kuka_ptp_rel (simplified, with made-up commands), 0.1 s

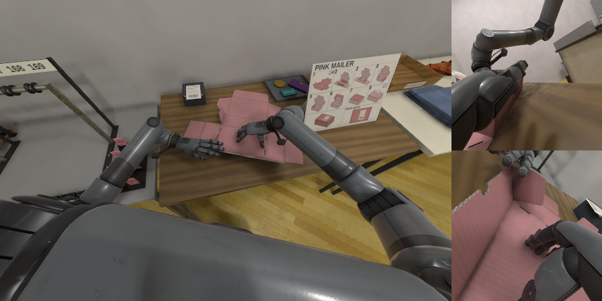R joints 36 35 -46 98 71 -62 -34, 534 -20 796, 1 4 -100, 14 99 5, 96, tips 17 -12 122, 29 106 123, 6 106 125, -18 107 121. L joints -2 38 -6 101 110 -83 -71, 399 166 794, -17 -59 -79, -14 81 -57, 26, tips 58 -103 74, 33 -139 101, 6 -153 101, -22 -146 94. Torso joints 629. Base. Head 12 58. Camera 111 13 1370, 52 11 -85, 20 -98 0

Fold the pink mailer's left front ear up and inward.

R: GRIP(86.3)
R: SET_thumb({thumb_x 0.0, thumb_y -1.0, thumb_z 0.2})
R: SET_middle({middle_x 0.0, middle_y 0.9, middle_z 0.1})
L: PTP_REL {A1 0.93, A2 -0.18, A3 -0.58, A4 -1.14, A5 0.25, A6 0.91, A7 1.32}
L: GRIP(26.4)
